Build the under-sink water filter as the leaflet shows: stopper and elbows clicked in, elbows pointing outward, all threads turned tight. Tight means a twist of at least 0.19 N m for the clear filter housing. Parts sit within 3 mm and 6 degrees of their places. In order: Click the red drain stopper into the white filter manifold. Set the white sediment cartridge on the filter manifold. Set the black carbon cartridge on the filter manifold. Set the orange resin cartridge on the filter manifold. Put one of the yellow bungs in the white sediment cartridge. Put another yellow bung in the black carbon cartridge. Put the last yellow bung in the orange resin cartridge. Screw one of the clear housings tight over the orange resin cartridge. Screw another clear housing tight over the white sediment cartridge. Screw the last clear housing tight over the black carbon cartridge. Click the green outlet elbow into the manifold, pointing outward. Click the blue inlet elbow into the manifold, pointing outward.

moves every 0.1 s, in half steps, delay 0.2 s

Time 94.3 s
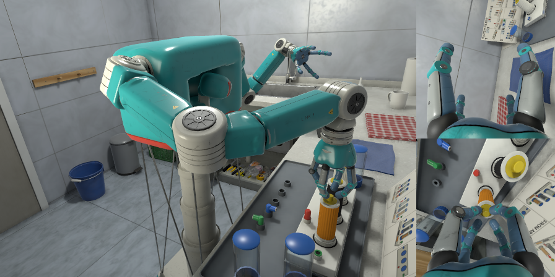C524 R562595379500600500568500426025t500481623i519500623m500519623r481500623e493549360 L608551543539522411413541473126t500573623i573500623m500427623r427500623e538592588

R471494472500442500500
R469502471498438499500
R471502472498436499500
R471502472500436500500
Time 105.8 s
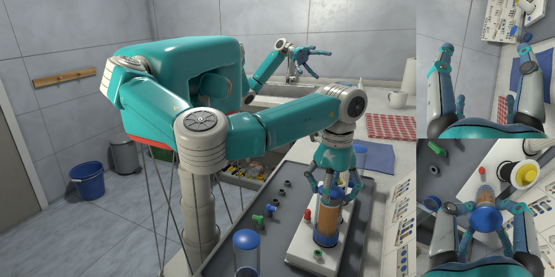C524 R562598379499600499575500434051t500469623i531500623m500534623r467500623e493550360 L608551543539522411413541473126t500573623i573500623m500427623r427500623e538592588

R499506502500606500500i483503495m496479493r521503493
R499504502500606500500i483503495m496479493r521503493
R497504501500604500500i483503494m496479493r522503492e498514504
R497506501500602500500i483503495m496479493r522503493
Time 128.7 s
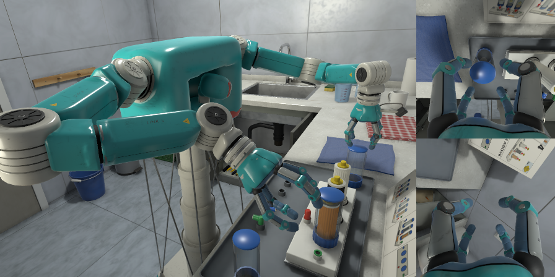C524 R533578342568557455526423442062t500462623i538500623m500538623r462500623e430539342 L616599448500600500523500403067t500541623i540500623m500460623r460500623e597555516

L493524515
L496530514
L498528505498502499500t500496500i496500500m500504500r504500500
R498498499 L497522501t500495500i495500500m500505500r505500500
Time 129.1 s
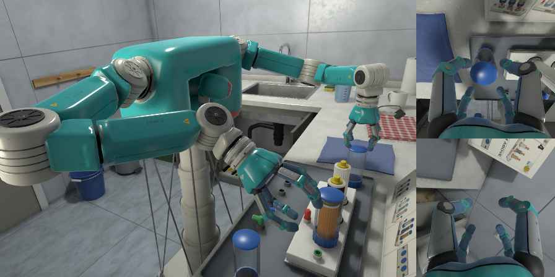C524 R533578342568557455526423442062t500462623i538500623m500538623r462500623e430539342 L615602450500600500523500403067t500541623i540500623m500460623r460500623e597557518

L497512501t500495500i495500500m500505500r505500500
Lt500495500i495500500m500505500r505500500
Lt500495500i495500500m500505500r505500500
Lt500495500i495500500m500505500r505500500
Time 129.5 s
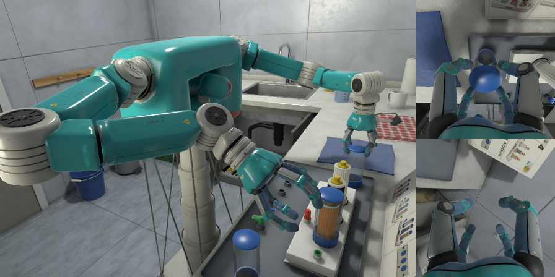C524 R533578342568557455526423442062t500462623i538500623m500538623r462500623e430539342 L615608450500600500522500403059t500536623i536500623m500464623r464500623e596559519

L500498500t500498500i498500500m500501500r501500500
Lt500495499i492500498m500508498r508500498
Lt500490497i485500495m500516495r516500495
L497496501t500486495i479500492m500522492r522500492
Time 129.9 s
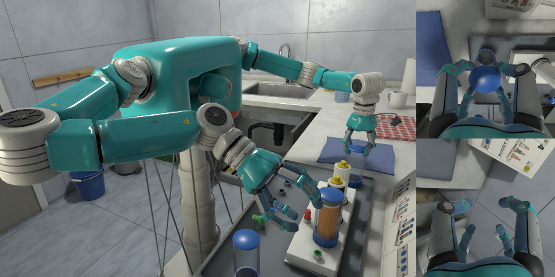C524 R533578342568557455526423442062t500462623i538500623m500538623r462500623e429539342 L615608450500600500522500403054t500533623i533500624m500466624r466500624e596559519

L497482501500496500500t500486495
L499464502500490500500i480500493r520500493
L500448500500474500500m500520493
L496438498500458500500e507472494
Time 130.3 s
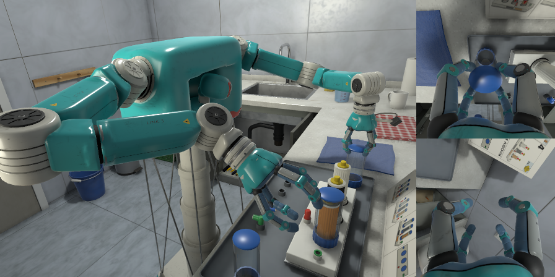C524 R533578342568557455526423442062t500462623i538500623m500538623r462500623e429539342 L615607450500600500524500403051t500532623i532500623m500468623r468500623e596559519

L493430497500444500500e512452497
L493424492498438499500e517430497
L488424488498436499500e513430490
L483422484500434500500e507430484
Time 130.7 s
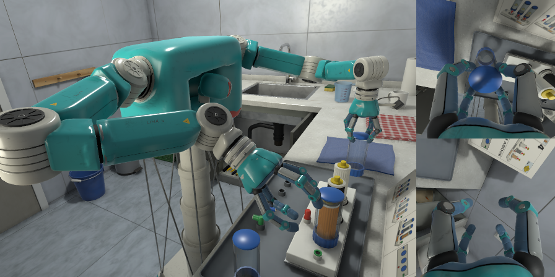C524 R533578342568557454526423442062t500462623i538500623m500538623r462500623e429538342 L615594450500600500551500414051t500531623i532500623m500468623r468500623e598551518

L476428476500434500500e502434477
L473432468500434500500e495444472
L466440463500434500500e491446461
L462444459498434499500e487450459
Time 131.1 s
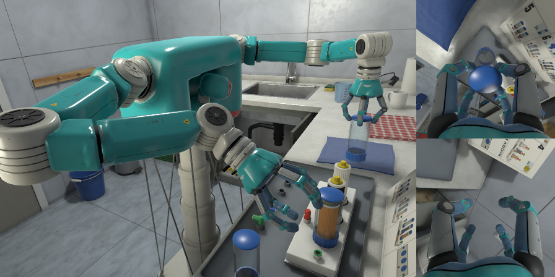C524 R533578342568557455526423442062t500462623i538500623m500538623r462500623e430539342 L611578445500600500586500449051t500531623i532500623m500468623r468500623e600536515

L458452453498434499500e482462452
L457458450500434500500e477464448
L453464448500434500500e474462451
L453464448499436497500e471466448
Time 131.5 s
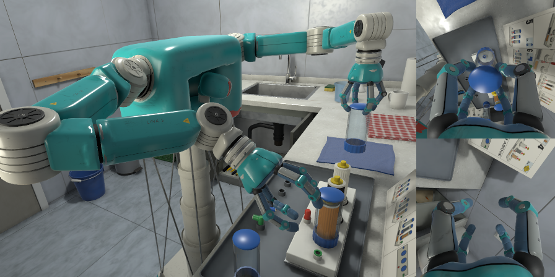C524 R533578342568557454526423442062t500462623i538500623m500538623r462500623e429538342 L605567437500600500600500491051t500531623i532500623m500468623r468500623e597525506

L453474448499436497500e467478446
L455480449498440499500
L466496463498452499500
L479512479498464499500
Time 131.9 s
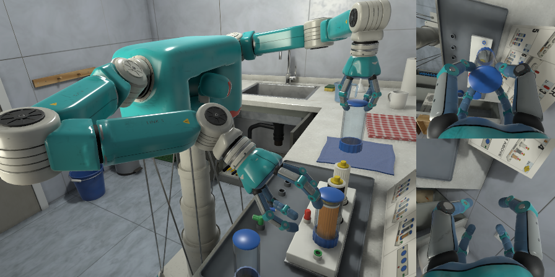C524 R533578342568557455526423442062t500462623i538500623m500538623r462500623e430538342 L594560424500600501589500545051t500531623i532500623m500468623r468500623e591518494

L490516493500480500500
L496512498
hold
L499500502
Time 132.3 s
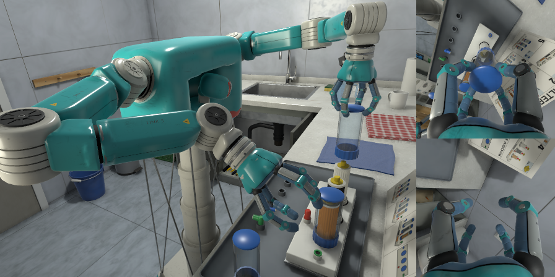C524 R533578342568557455526423442062t500462623i538500623m500538623r462500623e430538342 L589561418500600501573500568051t500531623i532500623m500468623r468500623e587519488

hold
hold
L497496501
hold
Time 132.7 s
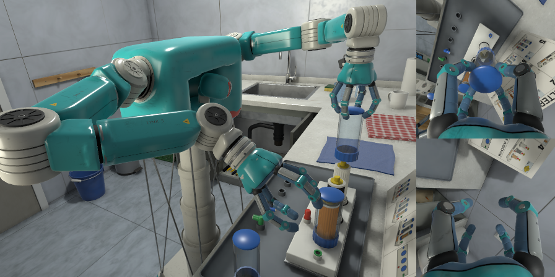C524 R533578342568557455526423442062t500462623i538500623m500538623r462500623e429538342 L589563418500600501573500568051t500531623i532500623m500468623r468500623e587519488

hold
L491510500
L487526501
L489548500
